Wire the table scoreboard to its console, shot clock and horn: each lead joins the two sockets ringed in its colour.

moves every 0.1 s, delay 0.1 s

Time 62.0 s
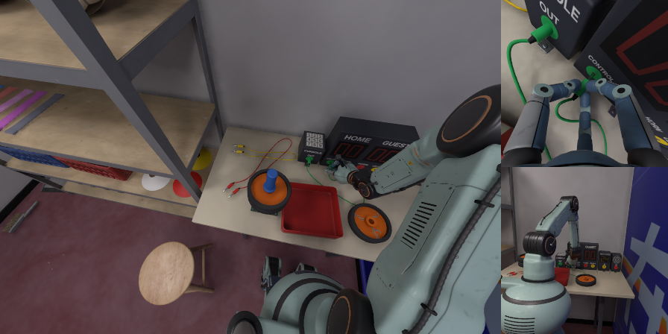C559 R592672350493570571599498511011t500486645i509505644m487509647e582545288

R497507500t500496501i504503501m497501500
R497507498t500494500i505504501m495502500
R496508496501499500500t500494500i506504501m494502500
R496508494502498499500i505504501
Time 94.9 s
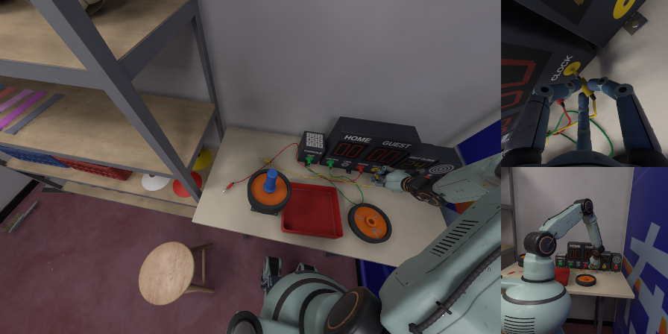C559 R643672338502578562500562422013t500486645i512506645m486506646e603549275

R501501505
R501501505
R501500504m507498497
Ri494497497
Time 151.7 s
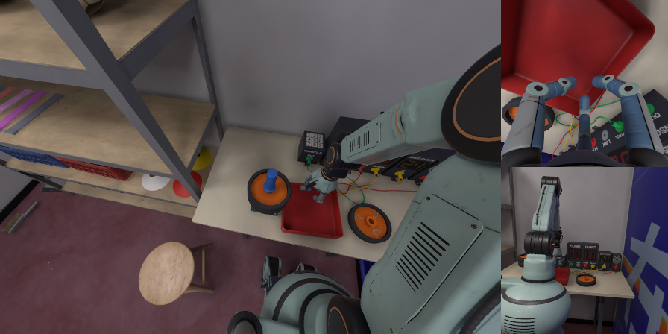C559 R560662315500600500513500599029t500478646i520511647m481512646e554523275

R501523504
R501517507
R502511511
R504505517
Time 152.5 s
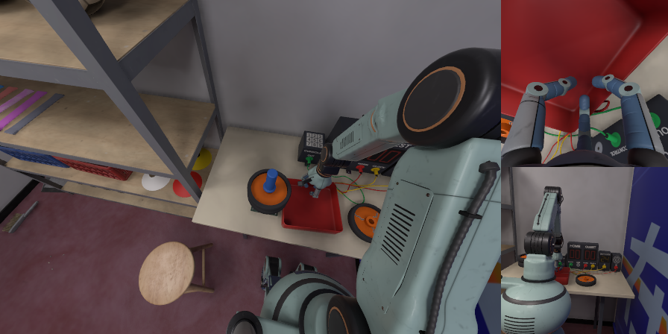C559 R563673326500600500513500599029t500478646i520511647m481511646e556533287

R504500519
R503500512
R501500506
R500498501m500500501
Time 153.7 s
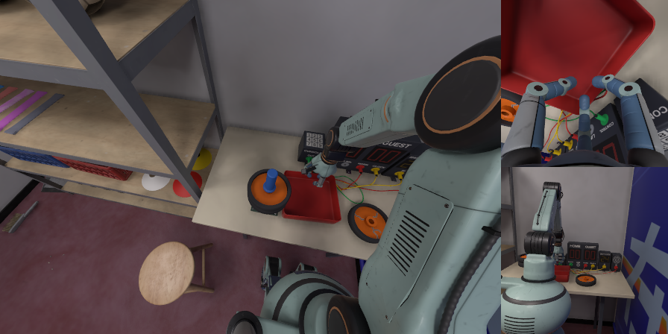C559 R564661331500600500513500599029t500478646i520511647m481511646e555528281

hold
R500496499t500488500i510507500m489506500
R500492497t500487500i511507500m489507500
R503486493
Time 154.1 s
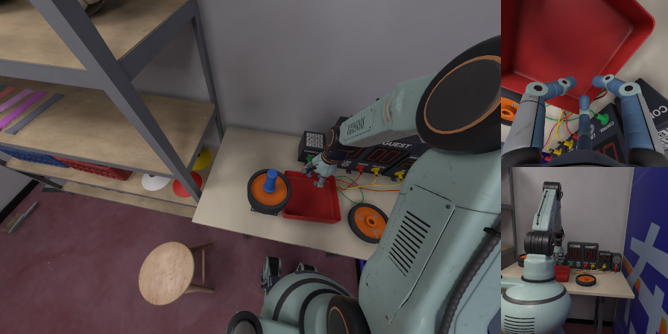C559 R564660330500600500513500599033t500475647i521512647m479512646e555527280

R508480489
R514472482m498501500
R520468476
R528465469
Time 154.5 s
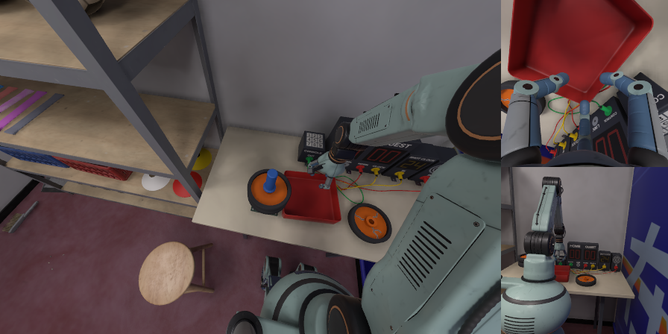C559 R567652326500600500513500599054t500465646i531518647m470518646e556521272

R534464465
R535467464
R534471465
R531477469
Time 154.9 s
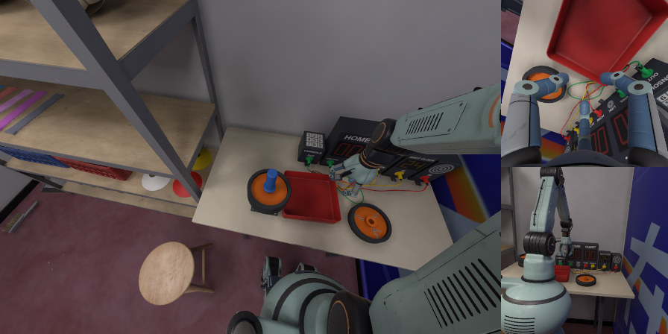C559 R580637311500600501513499599055t500465646i531518647m469518646e556512255

R526483476
R518490484
R511494490
R505498495
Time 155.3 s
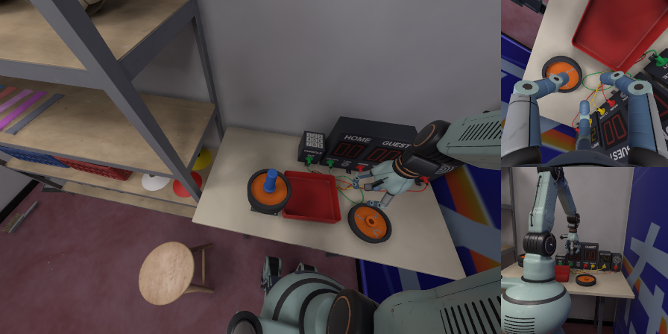C559 R591629300500600501513499599055t500465646i531518647m469518646e555509245

hold
hold
R500500501
hold
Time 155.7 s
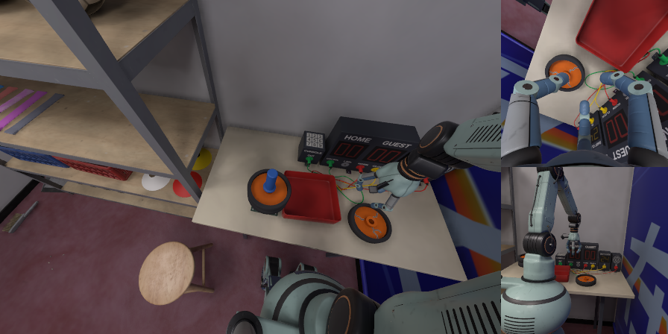C559 R592628299500600500513500599055t500465646i531518647m469518646e555509245

hold
hold
hold
hold
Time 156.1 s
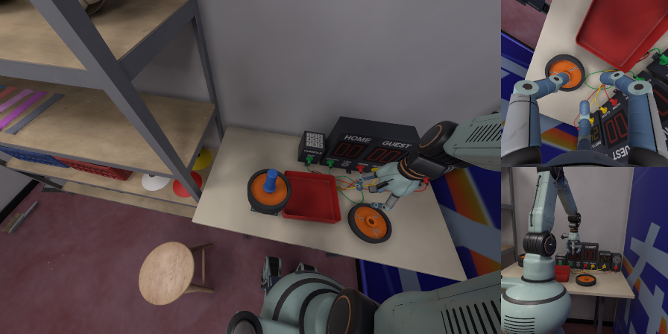C559 R593628299500600500513500599055t500465646i531518647m469518646e555509245

hold
hold
hold
hold
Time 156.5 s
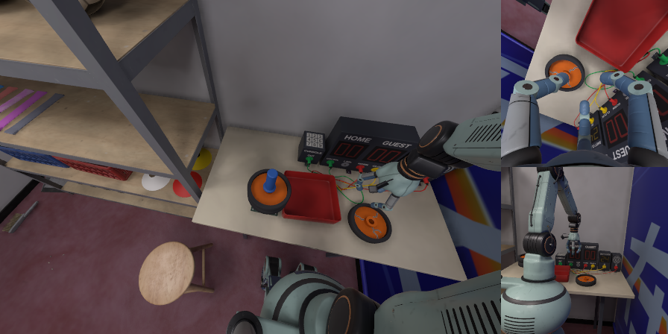C559 R592628299500600500513500599055t500465646i531518647m469518646e555509245

done
